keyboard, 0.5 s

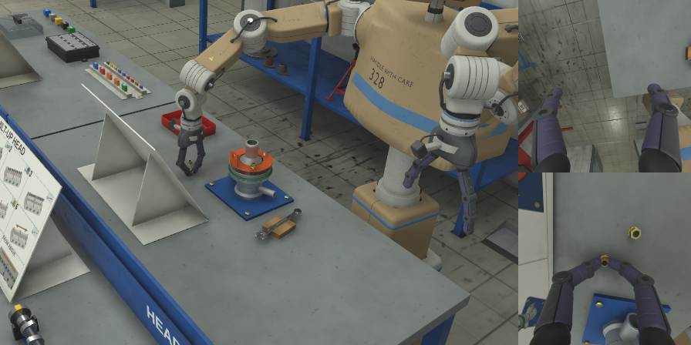R -142 945 1492, 0 100 0, 65 0 76, 8, tips 0 -12 146, 0 12 146. L 349 579 851, 0 100 0, -50 0 87, 126, tips 0 75 146, 0 -74 147. Base. Camera 961, 3 53 85, 100 -6 0

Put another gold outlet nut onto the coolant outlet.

R> d35 r72 s19 x8 thumb 0 2 -1 index 0 -1 0
